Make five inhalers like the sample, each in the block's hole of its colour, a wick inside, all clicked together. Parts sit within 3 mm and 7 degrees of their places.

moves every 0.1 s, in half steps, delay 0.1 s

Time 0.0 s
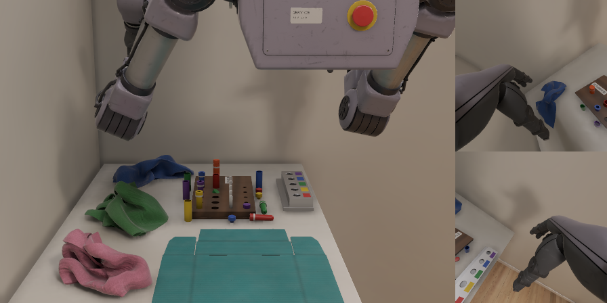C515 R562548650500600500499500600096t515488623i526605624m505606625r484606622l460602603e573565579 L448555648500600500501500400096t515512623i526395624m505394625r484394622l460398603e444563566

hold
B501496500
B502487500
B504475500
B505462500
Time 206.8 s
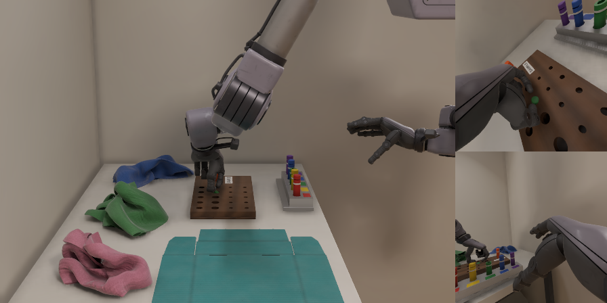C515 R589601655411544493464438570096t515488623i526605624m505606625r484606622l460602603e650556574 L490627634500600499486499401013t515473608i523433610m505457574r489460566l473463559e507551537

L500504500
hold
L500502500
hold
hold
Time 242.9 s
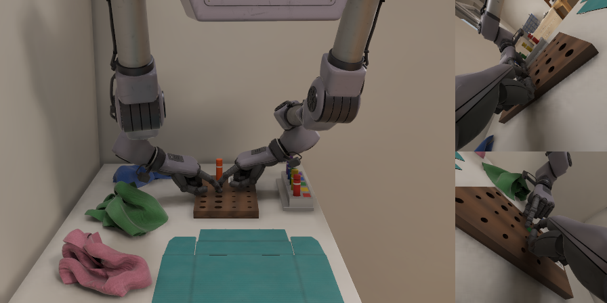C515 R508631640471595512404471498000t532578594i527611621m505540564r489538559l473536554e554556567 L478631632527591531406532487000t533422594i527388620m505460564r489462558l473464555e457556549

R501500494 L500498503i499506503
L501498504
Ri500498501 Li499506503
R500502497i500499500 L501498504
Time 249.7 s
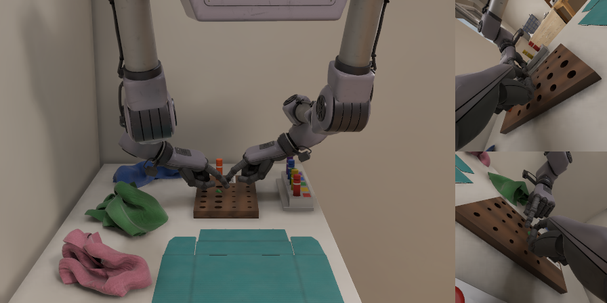C515 R513626635471595511404471497000t532578594i526610621m505540564r489538559l473536554e558559559 L483626627526591531406532486000t533422594i526390621m505460564r489462558l473464555e463559540

R474506522 L482504513
R470508530 L477508516
R474512526 L481512514
R483516517 L489518508
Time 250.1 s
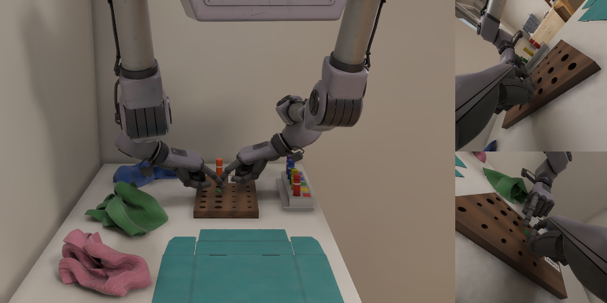C515 R509627639471595511404471497000t532578594i526610621m505540564r489538559l473536554e555557564 L480627629526591531406531486000t533422594i526390621m505460564r489462558l473464555e460558542

R490516510 L493518508
R496512505 L498514507
L501508504
L500504503
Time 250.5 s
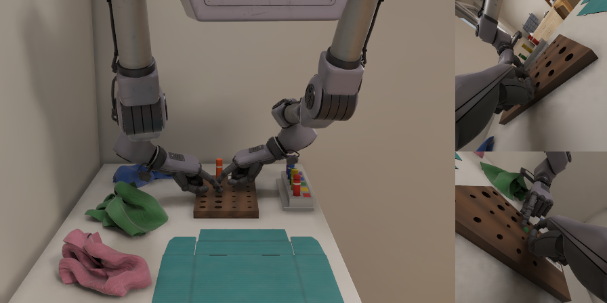C515 R506630642471595511404471497000t532578594i526610621m505540564r489538559l473536554e553555569 L478630631526591531406532486000t533422594i526390621m505460564r489462558l473464555e458557546

L500502503
L498502504
L499500506
hold
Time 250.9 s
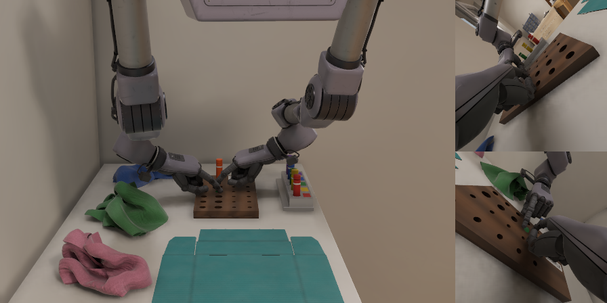C515 R506630641471595511404471497000t532578594i526610621m505540564r489538559l473536554e553555569 L478631632526591531406532486000t533422594i527389621m505460564r489462558l473464555e457557547

L500498503i500501500
L500496503
L498496504i500502500
L500496503
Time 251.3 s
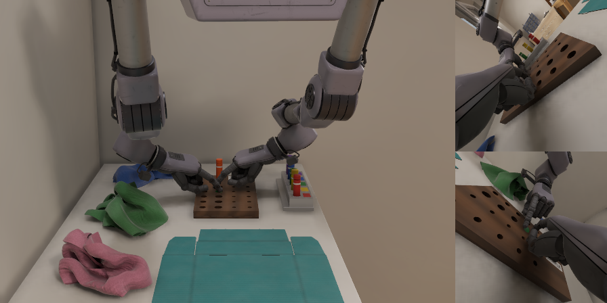C515 R506630641471595511404471497000t532578594i526610621m505540564r489538559l473536554e553555569 L478630632526591531406532486000t533422594i527389621m505460564r489462558l473464555e457556548

hold
Li500502501
Li500500501
hold
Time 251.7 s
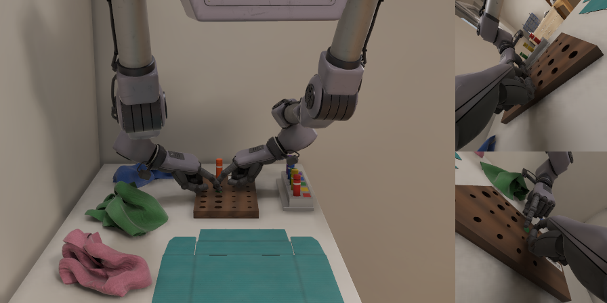C515 R506630641471595511404471497000t532578594i526610621m505540564r489538559l473536554e553555569 L478630633526591531406532486000t533422594i526391621m505460564r489462558l473464555e457556548

hold
hold
L498500497i500499499
R503500500 L496500491
L495502489
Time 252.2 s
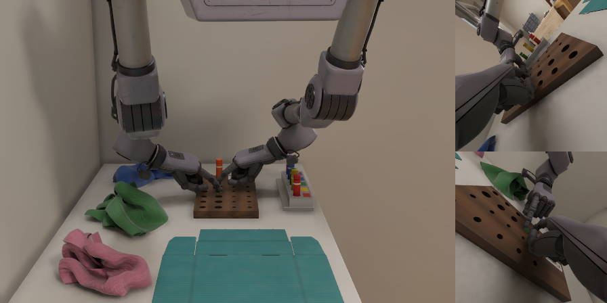C515 R506630642471595511404471497000t532578594i526610621m505540564r489538559l473536554e553555569 L478630632526591531406532486000t533422594i526390622m505460564r489462558l473464555e457557548

L495506494i500501500
L497506500i500501500
L498504501
L500502503
